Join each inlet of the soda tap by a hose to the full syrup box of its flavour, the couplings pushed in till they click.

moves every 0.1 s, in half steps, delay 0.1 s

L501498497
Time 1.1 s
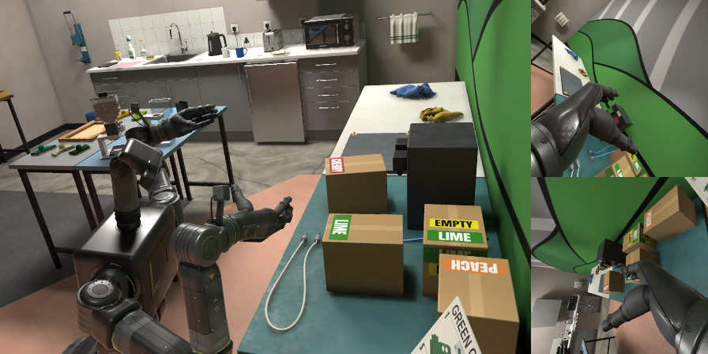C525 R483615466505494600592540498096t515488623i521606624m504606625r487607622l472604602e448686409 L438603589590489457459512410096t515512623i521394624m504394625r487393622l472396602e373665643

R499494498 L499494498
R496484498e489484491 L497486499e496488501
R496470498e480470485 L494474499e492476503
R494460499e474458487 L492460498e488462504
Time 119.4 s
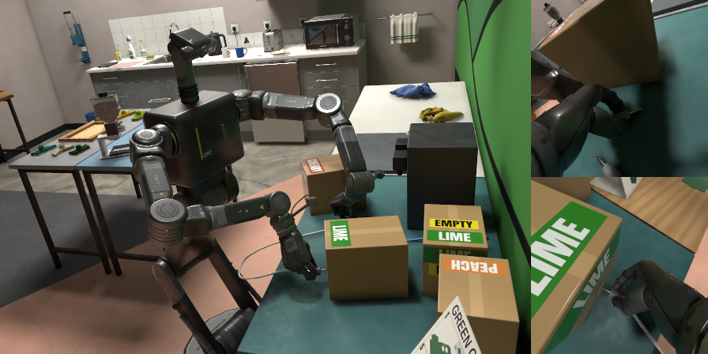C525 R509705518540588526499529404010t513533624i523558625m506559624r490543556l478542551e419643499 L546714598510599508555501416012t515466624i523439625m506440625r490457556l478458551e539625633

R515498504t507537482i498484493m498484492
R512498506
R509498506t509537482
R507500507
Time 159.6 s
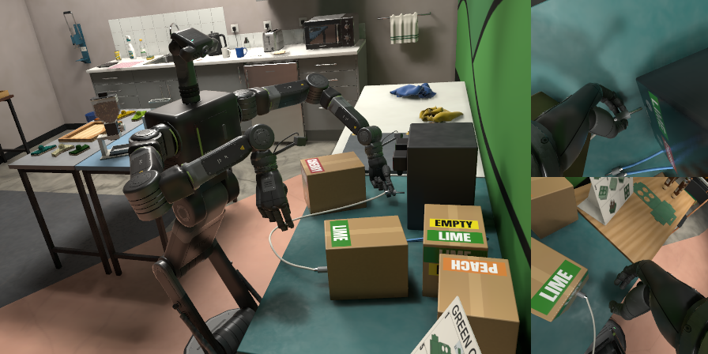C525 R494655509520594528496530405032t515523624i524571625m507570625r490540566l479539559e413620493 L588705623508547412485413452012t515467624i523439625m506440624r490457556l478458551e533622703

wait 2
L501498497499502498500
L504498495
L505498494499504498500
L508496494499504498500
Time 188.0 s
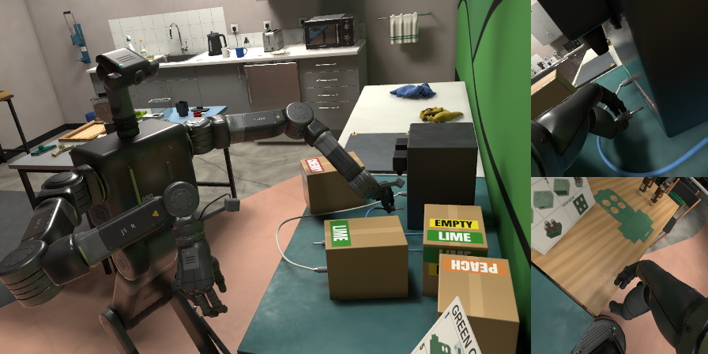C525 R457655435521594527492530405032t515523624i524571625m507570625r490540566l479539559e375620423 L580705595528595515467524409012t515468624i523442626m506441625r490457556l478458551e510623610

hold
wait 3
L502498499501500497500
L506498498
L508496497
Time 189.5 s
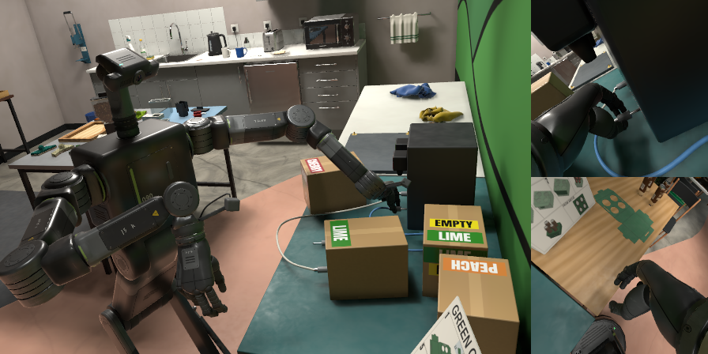C525 R457655436521594527492530405032t515523624i524571625m507570625r490540566l479539559e375620423 L585705594529594515468525409012t515468624i523442626m506441625r490457556l478458551e511624606

hold
hold
hold
L501496497t500466485i498516493m499517491
L508498494t501464483i497518493m499518490
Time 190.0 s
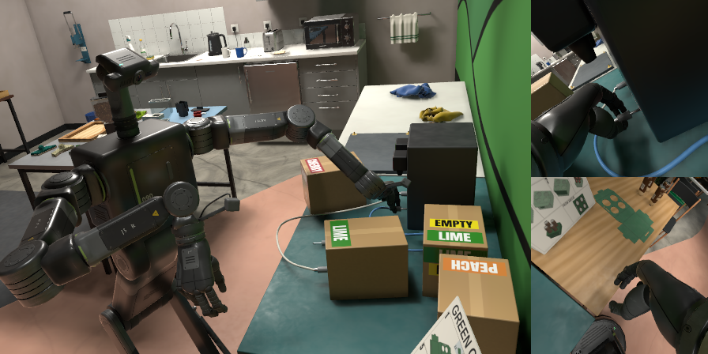C525 R457655436521594527492530405032t515523624i524571625m507570625r490540566l479539559e375620423 L585705594529594515468525409012t514468624i523442626m506441625r490457556l478458551e511624606

L512498492t501463483m500519490
L512498492i497518492m503519489
L512498492i498519492m504520489
Lt503464482m503520489
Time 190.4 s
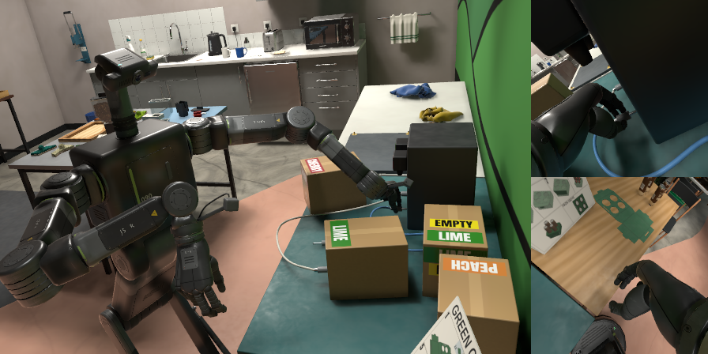C525 R456655436521594527492530405032t515523624i524571625m507570625r490540566l479539559e375620423 L586704593529594516468525409011t512467624i522442625m502441625r490457556l478458551e511625604

L507500493
L502500496m500519490
hold
hold
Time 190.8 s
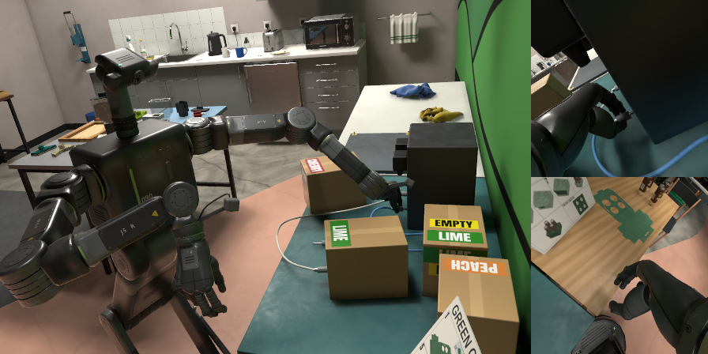C525 R457655436521594527492530405032t515523624i524571625m507570625r490540566l479539559e375620423 L587704593529594516468525409011t512467624i521442625m509442625r490457556l478458551e511625603

Lm496517491
hold
hold
Lt505464483m501519490
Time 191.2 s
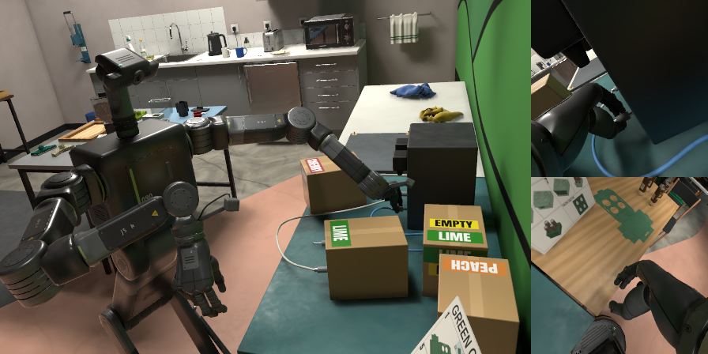C525 R457655435521594527492530405032t515523624i524571625m507570625r490540566l479539559e375620423 L587704592529594516468525409011t511467624i521442626m504441625r490457556l478458551e511625603

L501498497
L504496495
L504496495
L504494495
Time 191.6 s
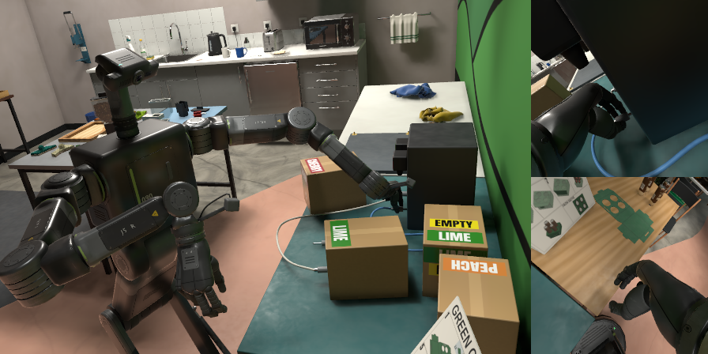C525 R457655435521594527492530405032t515523624i524571625m507570625r490540566l479539559e375620423 L588704592529594516468525409010t510468624i521442625m500442625r490457556l478458551e511625602

L504496495
L505496494
Lt508463483m505519490
hold
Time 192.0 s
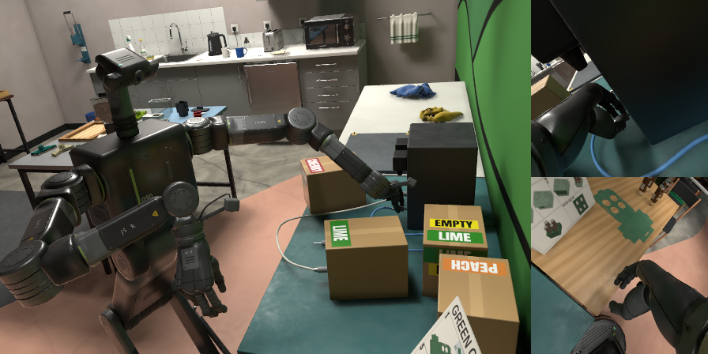C525 R457655435521594527492530405032t515523624i524571625m507570625r490540566l479539559e375620423 L588704592529594516468525409010t509467624i521442625m500442625r490457556l478458551e511625602

hold
hold
Lm500518490
L507496493
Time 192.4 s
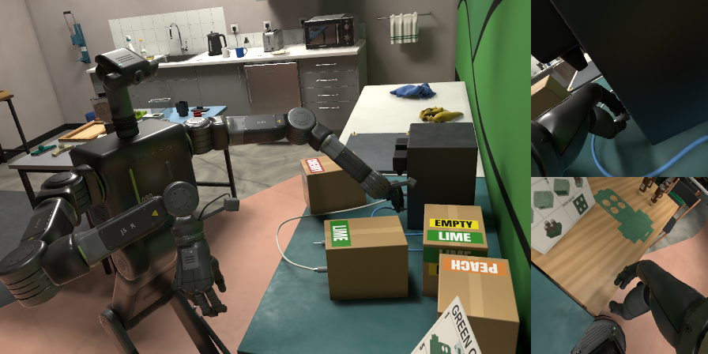C525 R457655436521594527492530405032t515523624i524571625m507570625r490540566l479539559e375620423 L588704592529594516468525409010t511467624i521442625m504442625r490457556l478458551e511625602

L510496490
L510498490m504519490
L512498489
L512498489
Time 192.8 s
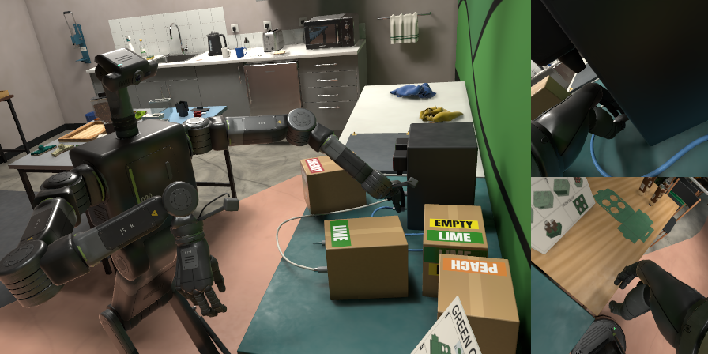C525 R456655436521594527492530405032t515523624i524571625m507570625r490540566l479539559e375620423 L589703591529594516468525409009t509467624i521443625m506442625r490457556l478458551e511626600

L512500489t510465483m496517491
L510504490t510470485i499512494
L507514495t507486493i500506497m497512494l501501501
L504510492498502501500t506492496i501504498m501511495r500501501
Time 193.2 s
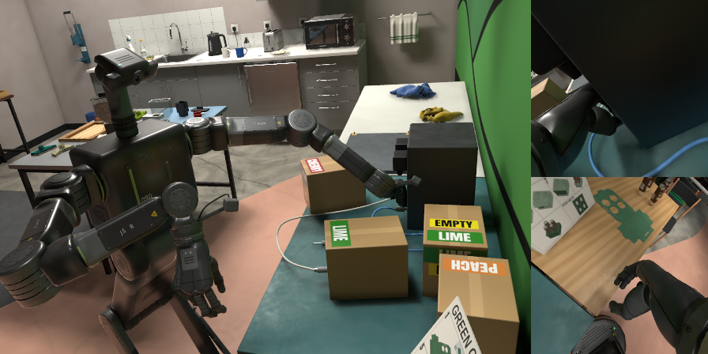C525 R457655435521594528492530405032t515523624i524571625m507570625r490540566l479539559e375620423 L591702590530594516468526409000t511450618i521452621m503444624r490457556l478458551e512626598

L508508490t506492496m502511495
L510508490t505493497i500504499l500500501
Lt504498500i500501500m500508497r500500501l500500501
Lt503503502i500498501m500506498r500501502l500501502
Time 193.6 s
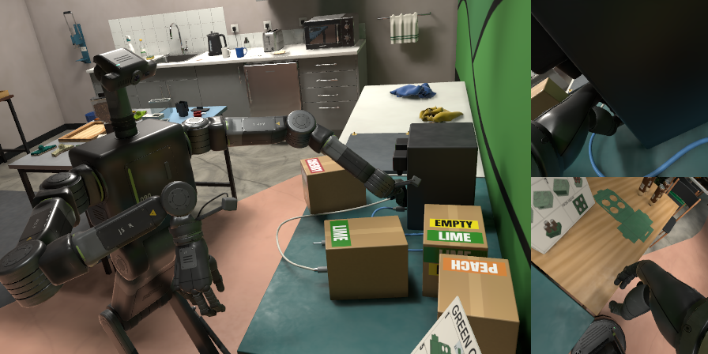C525 R456655436521594527492530405032t515523624i524571625m507570625r490540566l479539559e375620423 L591702591529594516468526409000t513450618i522452622m506444624r490458557l478459552e512627598

Lt503508504i501496502m500503499r500501502l501501502
Lm500503499r500501503l501501503
L512508489
L515508490i501496502r500500502l500500502
L516508489
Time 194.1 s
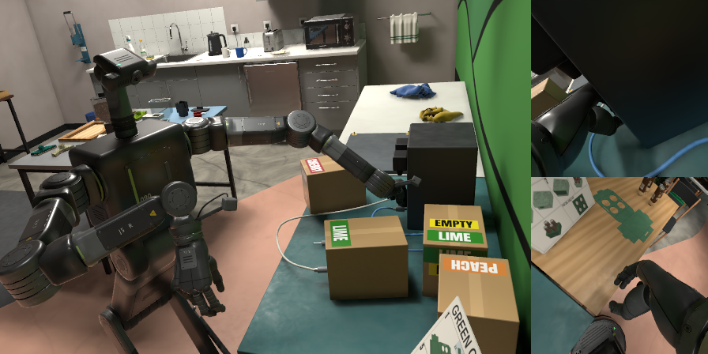C525 R456655436521594527492530405032t515523624i524571625m507570625r490540566l479539559e375620423 L591702591529594516468526409000t512451618i522452622m506443625r490459561l479460555e512627597

hold
L518508487
hold
hold
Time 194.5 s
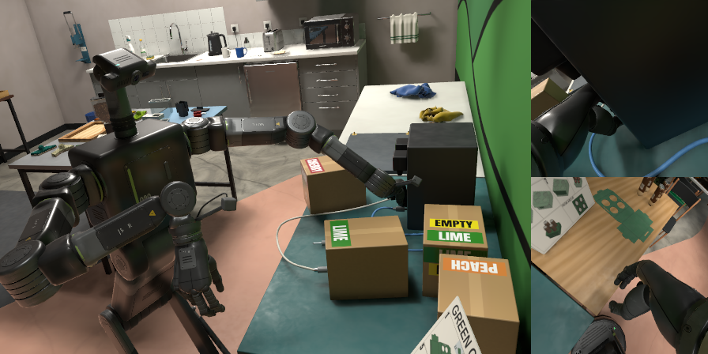C525 R456655436521594527492530405032t515523624i524571625m507570625r490540566l479539559e375620423 L591702591529594516468526409000t512451618i521452622m506443625r490459562l478460556e512627597

L499498498
L493494497t504506504i501496502m500505498
L497496499t503508504i501495502m500501499r500501501l501500501
Lt503514504i501489502m500494500r500501503l501501503
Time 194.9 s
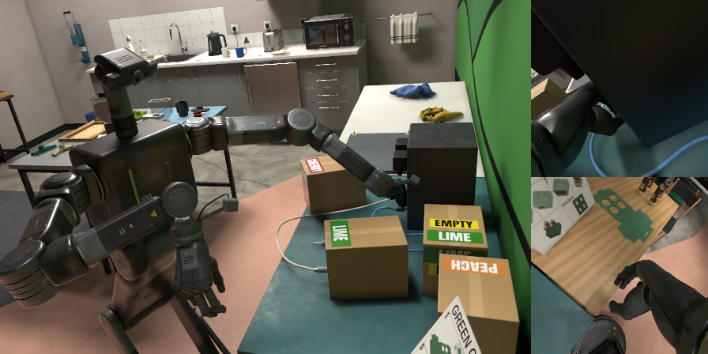C525 R457655435521594528492530405032t515523624i524571625m507570625r490540566l479539559e375620423 L591702590529594516467525409000t512453620i522450623m506444625r490459562l478460556e512625599

Lt503520504i502484502m500490500r500501503
Lt503521504i502483502r500500502l500501502
Lt501510501i502484502r500500502l500500501
Li502486502l500500501
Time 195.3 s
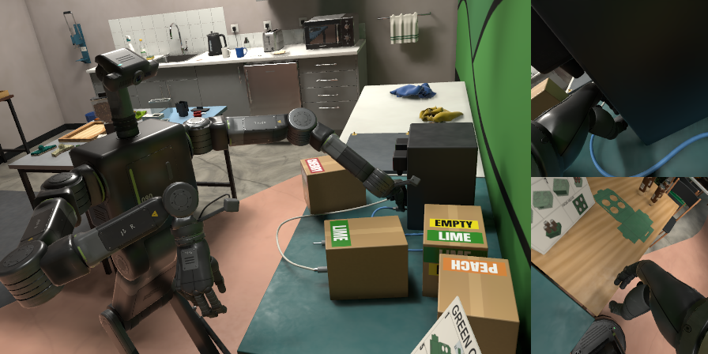C525 R457655435521594528492530405032t515523624i524571625m507570625r490540566l479539559e375620423 L590702589529594515467525409017t515470624i523442624m506435625r490460565l479461559e512625600

Li502487502
Li502488502
Li502489502
hold
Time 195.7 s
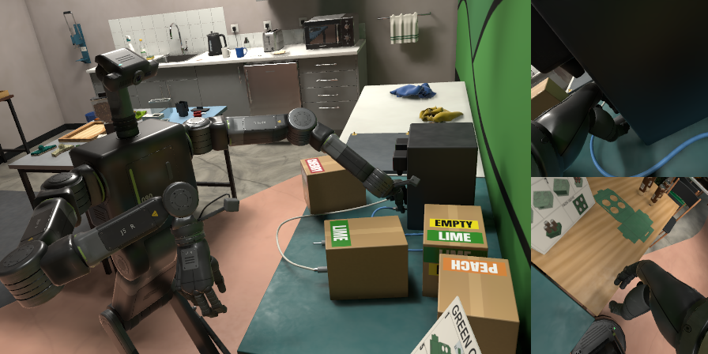C525 R457655435521594528492530405032t515523624i524571625m507570625r490540566l479539559e375620423 L590702590529594515467525409025t515474624i523433625m506434625r490460566l479461560e512625600

Lt500499500
hold
L502496506i503491501
L498508511
L491518518
L470516523i502494501
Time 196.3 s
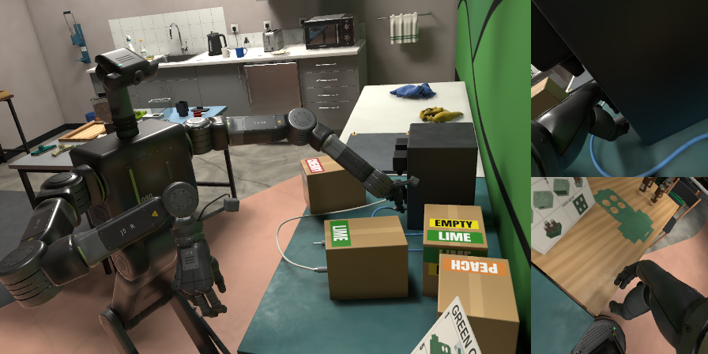C525 R457655435521594528492530405032t515523624i524571625m507570625r490540566l479539559e375620423 L590703591529594515467525409027t515473624i525428626m506434625r490460566l479461560e511625600

L452506521i499502500
L460498513i498507500
L481494504i498508499
L494496499
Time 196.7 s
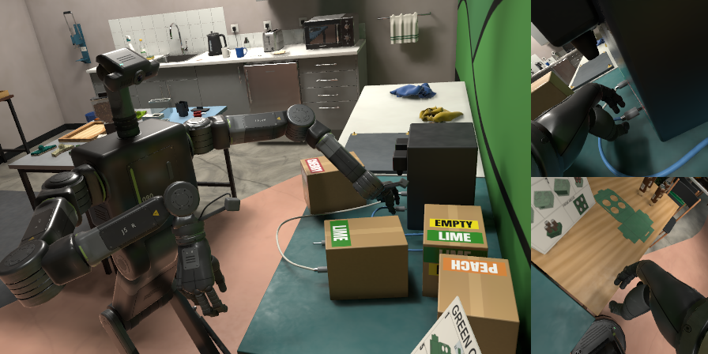C525 R457655436521594527492530405032t515523624i524571625m507570625r490540566l479539559e375620423 L583705594530594515467525409027t515473624i524429626m506434625r490460566l479461560e510624607

Lt500498500i500504499m500503500
Lt500496500i500505500m500505500
Lm500505500
Lt499496500i500504500m500505500
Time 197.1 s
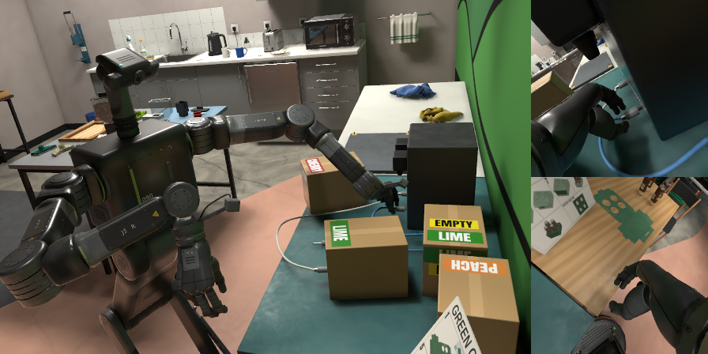C525 R457655435521594528492530405032t515523624i524571625m507570625r490540566l479539559e375620423 L583705594529594515467525409019t516470624i524436625m506437625r490460566l479461560e510624607

Lt499496500i500505500m500505500
Li500505500m500505500
Lt500501500i500505500m500505500
Li500505500m500506500
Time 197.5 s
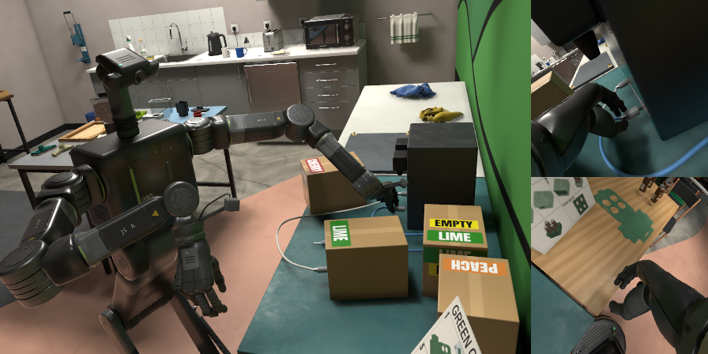C525 R457655436521594527492530405032t515523624i524571625m507570625r490540566l479539559e375620423 L583705594529594515467525409012t515468625i524441625m507442626r490460566l479461560e510624607

Li499500500m500506500
Lm500507499
hold
Lt500492498i500505499m499505497r500500499l500500499
